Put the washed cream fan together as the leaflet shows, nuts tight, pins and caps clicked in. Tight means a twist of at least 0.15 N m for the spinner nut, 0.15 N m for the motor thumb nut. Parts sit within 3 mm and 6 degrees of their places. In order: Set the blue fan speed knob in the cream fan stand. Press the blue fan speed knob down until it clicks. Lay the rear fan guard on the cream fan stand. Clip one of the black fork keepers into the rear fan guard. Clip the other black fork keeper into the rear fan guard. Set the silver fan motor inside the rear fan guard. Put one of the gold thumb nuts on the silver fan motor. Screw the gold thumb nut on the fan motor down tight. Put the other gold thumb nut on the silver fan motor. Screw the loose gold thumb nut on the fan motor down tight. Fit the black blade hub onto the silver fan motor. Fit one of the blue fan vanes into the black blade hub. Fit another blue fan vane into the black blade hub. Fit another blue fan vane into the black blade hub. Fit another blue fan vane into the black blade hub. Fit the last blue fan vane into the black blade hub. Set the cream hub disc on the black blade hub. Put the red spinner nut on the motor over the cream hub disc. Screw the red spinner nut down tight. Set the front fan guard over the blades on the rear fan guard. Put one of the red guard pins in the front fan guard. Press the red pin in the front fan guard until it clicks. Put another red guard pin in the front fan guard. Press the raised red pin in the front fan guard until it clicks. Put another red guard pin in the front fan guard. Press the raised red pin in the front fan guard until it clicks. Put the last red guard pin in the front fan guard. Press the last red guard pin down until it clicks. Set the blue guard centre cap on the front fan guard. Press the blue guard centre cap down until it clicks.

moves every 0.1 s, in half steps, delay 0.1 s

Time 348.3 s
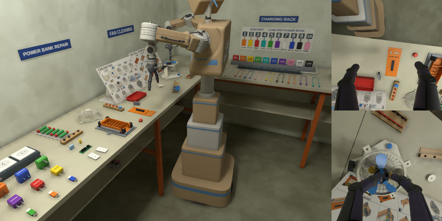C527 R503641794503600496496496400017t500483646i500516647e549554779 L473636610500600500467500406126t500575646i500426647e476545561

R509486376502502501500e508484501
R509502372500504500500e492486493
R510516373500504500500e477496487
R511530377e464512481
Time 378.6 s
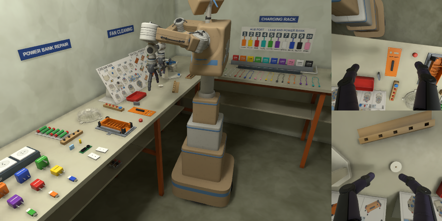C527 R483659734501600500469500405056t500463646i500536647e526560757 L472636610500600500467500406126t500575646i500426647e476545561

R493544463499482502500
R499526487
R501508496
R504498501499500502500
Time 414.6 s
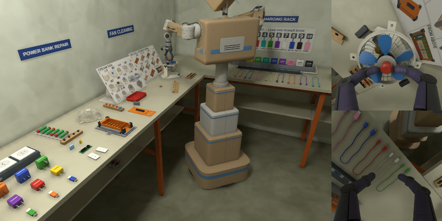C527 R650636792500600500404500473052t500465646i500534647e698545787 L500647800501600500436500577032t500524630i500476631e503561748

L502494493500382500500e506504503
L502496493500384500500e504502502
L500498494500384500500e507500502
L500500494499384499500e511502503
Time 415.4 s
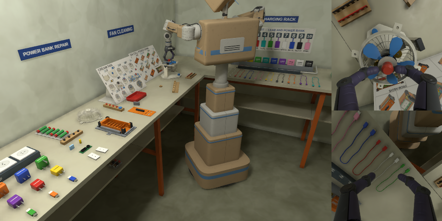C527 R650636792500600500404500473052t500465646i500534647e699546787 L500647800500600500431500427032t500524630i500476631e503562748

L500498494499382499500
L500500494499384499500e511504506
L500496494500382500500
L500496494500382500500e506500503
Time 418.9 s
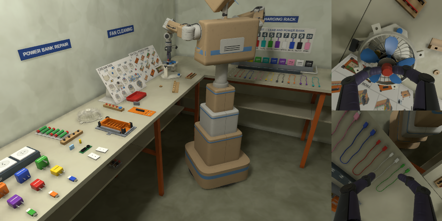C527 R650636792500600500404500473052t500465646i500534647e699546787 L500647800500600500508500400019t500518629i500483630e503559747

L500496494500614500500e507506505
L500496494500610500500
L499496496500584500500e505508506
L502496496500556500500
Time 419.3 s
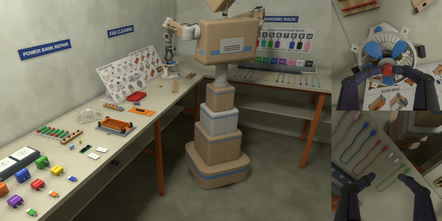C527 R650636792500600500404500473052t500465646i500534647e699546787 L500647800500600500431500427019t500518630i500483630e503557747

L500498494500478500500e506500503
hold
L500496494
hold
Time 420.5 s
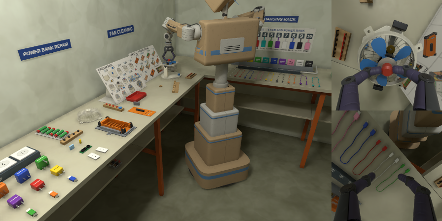C527 R650636792500600500404500473052t500465646i500534647e699546787 L500647800500600500401500513019t500518630i500483630e502557747

L502498496500612500500e511506506
L502496496501612501500e506508503
L502496496501610501500
L502496496500612500500e511504506
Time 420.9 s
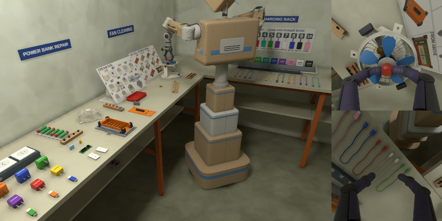C527 R650636792500600500404500473052t500465646i500534647e699546787 L500647800500600500441500581019t500518630i500483630e503558747

L502496496500612500500
L502498496500614500500e505508506
L502496496501612501500
L500496494501612501500e507508502
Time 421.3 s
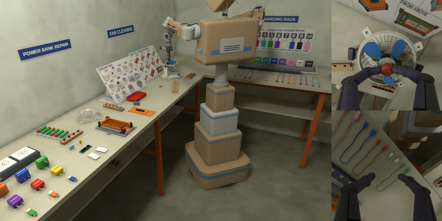C527 R650636792500600500404500473052t500465646i500534647e699546787 L500648800500600500518500598019t500518630i500483630e503557747

L499496496500612500500
L500498494500612500500e507508505
L502496496500612500500
L502498496500612500500
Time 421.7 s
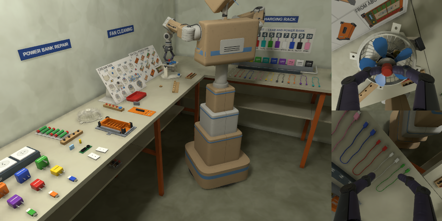C527 R650636792500600500404500473052t500465646i500534647e699546787 L500648800500600500584500555019t500519630i500483630e503558747

L502498496500606500500
L502496493501568499500e500498500
L500496494501526499500
hold
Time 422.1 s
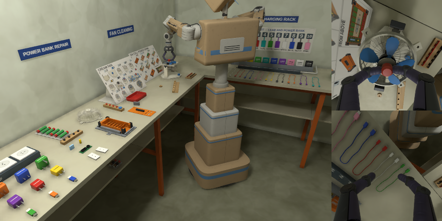C527 R650636792500600500404500473052t500465646i500534647e699546787 L500648800500600500599500490019t500519630i500483630e504555747

hold
Lt500493496i500511495
Lt500498499i500504499
Lt500501500i500499500
Lt500503500i500497500
Lt500505500i500495500
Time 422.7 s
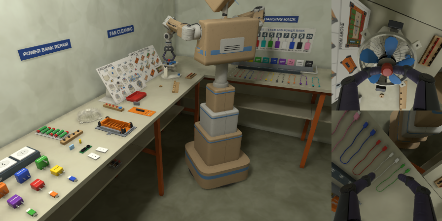C527 R650636792500600500404500473052t500465646i500534647e699546787 L500647800500600500599500487021t500520630i500482630e503555747

hold
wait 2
Li500499500
hold
hold
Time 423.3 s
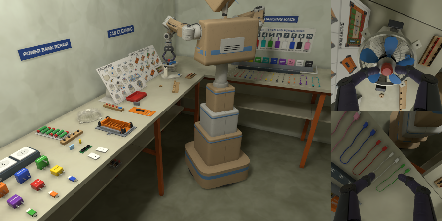C527 R650636792500600500404500473052t500465646i500534647e699546787 L500647800500600500599500488030t500525630i500478630e503555747

hold
L502496496500492500500
L502496496500452500500
L500496494500408500500
L500498494500384500500
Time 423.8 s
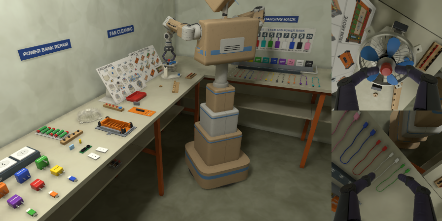C527 R650636792500600500404500473052t500465646i500534647e699546787 L500647800500600500600500510031t500525630i500477630e503556747

L500498494500380500500
L499498496500382500500
L500498494500380500500
L500496494500380500500e510512505
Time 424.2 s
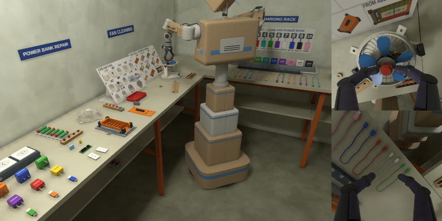C527 R650636792500600500404500473052t500465646i500534647e699546787 L500647800500600500558500582031t500525630i500477630e503560748

L500496494500380500500
L500496494500380500500e511504503
L502498493499378499500e510498505
L500498494500380500500
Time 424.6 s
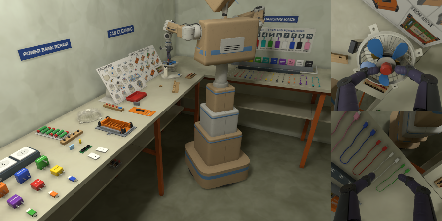C527 R650636792500600500404500473052t500465646i500534647e699546787 L500647800500600500486500599031t500525630i500477630e503562748

L502496496500380500500e505504506
L502498493500380500500e504502504
L502496493500382500500e504498504
L500496494501380499500
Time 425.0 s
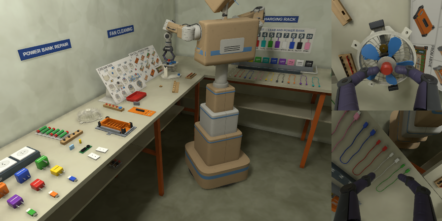C527 R650636792500600500404500473052t500465646i500534647e699546787 L500647800500600500416500553031t500525630i500477630e503561748

L500500494500380497500e506504503
L500498494499380499500
L502496496500380500500e510500505
L503498494500378500500
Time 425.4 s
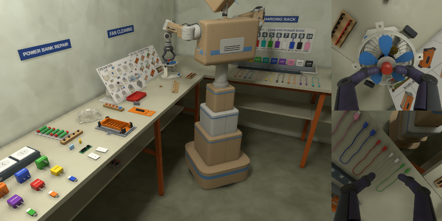C527 R650636792500600500404500473052t500465646i500534647e699546787 L500647800500600500404500472031t500525630i500477630e503562748

L500496494500382500500e505500506
L500498494499380499500e508500506
L500496494500380500500
L500498494500380500500e505504506
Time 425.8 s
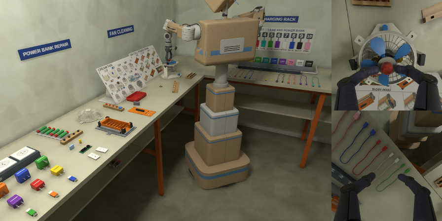C527 R650636792500600500404500473052t500465646i500534647e699546787 L500647800500600500471500404031t500525630i500477630e503561748

L500496494501382499500
L500498494501378499500e506504503
L499500493499386499500t500493500i500506500
L502498496500426500500t500498500i500501500
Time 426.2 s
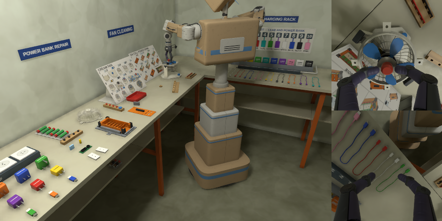C527 R650636792500600500404500473052t500465646i500534647e698546787 L499647800500600500552500415031t500525630i500477630e502562748

Lt500495498i500506498
Lt500502500i500505500
L500496494500500500500
Lt500499499i500502499
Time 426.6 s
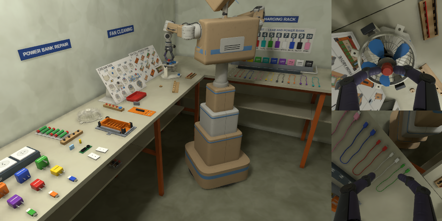C527 R650636792500600500404500473052t500465646i500534647e698545787 L500647800500600500570500428023t500522630i500482630e503563748

L502498493t500493497i500507496
Lt500489495i500512493
Li500513493
Lt500490496i500515493
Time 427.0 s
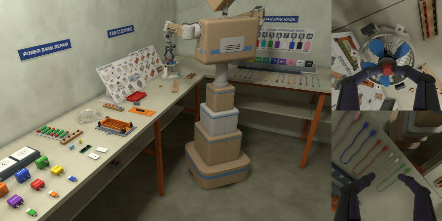C527 R650636792500600500404500473052t500465646i500534647e698545787 L500647800500600500570500428020t500519629i500483630e503563748

L500496494500508500500
L500496494500548500500
L502496493500592500500i500515492
L502496493501616499500e496480498
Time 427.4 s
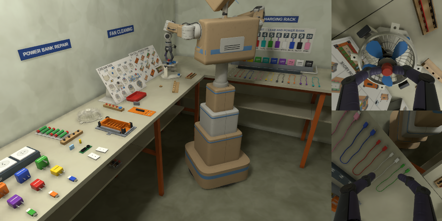C527 R650636792500600500404500473052t500465646i500534647e698545787 L500647800500600500552500415019t500519629i500483630e504563748

L500496494501622499500
L499496493500622500500
L500494494501622501500e507492502
L500496494501622501500
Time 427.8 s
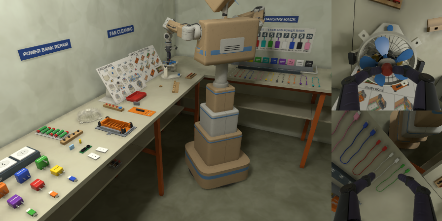C527 R650636792500600500404500473052t500465646i500534647e699546787 L500647800500600500479500402019t500519629i500483630e503558747

L500496494500622500500e505506506
L502496496500620500500
L502496496500622500500e508508506
L502496496501622501500
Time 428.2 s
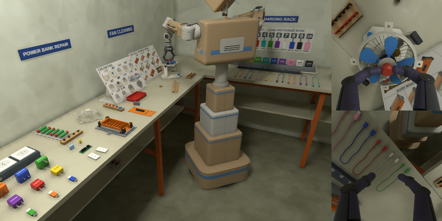C527 R650636792500600500404500473052t500465646i500534647e699546787 L500647800500600500407500462019t500519630i500483630e503558747

L500496494501622501500e506508503
L500496494501622501500
L502498496500620500500e508508506
L502496496499622501500
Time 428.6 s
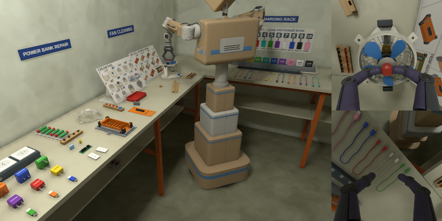C527 R650636792500600500404500473052t500465646i500534647e698545787 L500648800500600500411500546019t500519629i500483630e502558747

L502496496501624501500e508506503
L502494496501622501500e506504503
L502496496500622500500e508508506
L500496497500622500500e510508507
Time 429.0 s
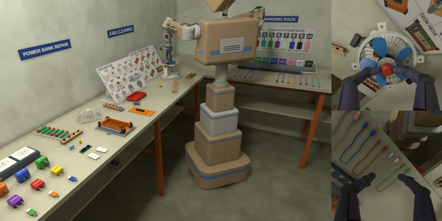C527 R650636792500600500404500473052t500465646i500534647e699546787 L500648800500600500479500598019t500519629i500483630e502558747

L502496496500622500500
L502496496501620501500e506502503
L502496496501620501500e504510504
L500496494500622500500
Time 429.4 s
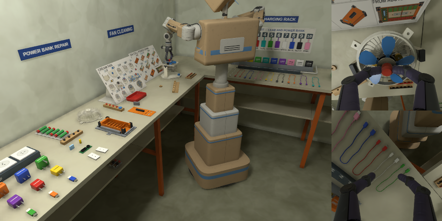C527 R650636792500600500404500473052t500465646i500534647e699546787 L500648800500600500552500585019t500519630i500483630e503557747

L500496494500620500500e507502505
L500496494500620500500
L502496496501612499500
L502496496501574499500
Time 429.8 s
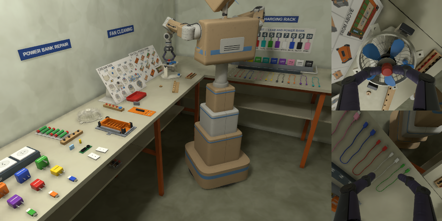C527 R650636792500600500404500473052t500465646i500534647e698546787 L500648800500600500600500505019t500519630i500483630e503557747

L502496493500530500500
hold
hold
L500496494t500493496i500512494
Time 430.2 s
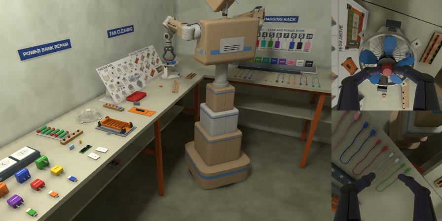C527 R650636792500600500404500473052t500465646i500534647e699546787 L500648800500600500598500482019t500519630i500483630e503555747

Lt500497499i500504499
Lt500501500i500499500
Lt500503500i500497500
Lt500505500i500496500
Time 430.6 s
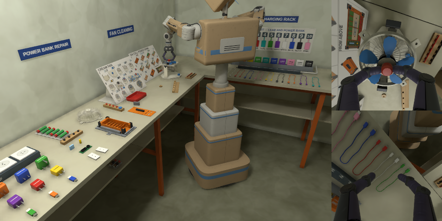C527 R650636792500600500404500473052t500465646i500534647e699546787 L500648800500600500598500483022t500520630i500482630e503555747

hold
hold
Li500498500
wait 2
Lt500499500i500499500
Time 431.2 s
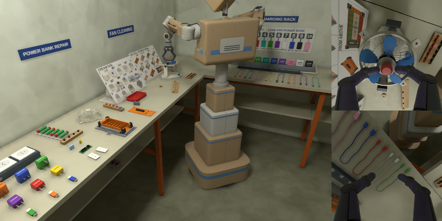C527 R650636792500600500404500473052t500465646i500534647e698546787 L500647800500600500599500483030t500525630i500478630e503555747

hold
L502496496500492500500
L502496496501452499500
L500498497501408499500
L499498496500382500500
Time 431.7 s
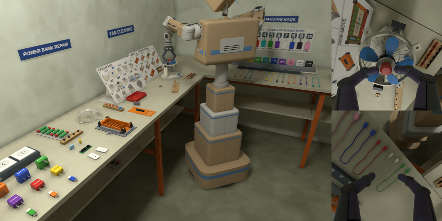C527 R650636792500600500404500473052t500465646i500534647e698546787 L500647800500600500600500495030t500524630i500477630e503556747

L499498496500376500500
L500496494500378500500
L500498494499378499500
L502498493499380499500e511516506
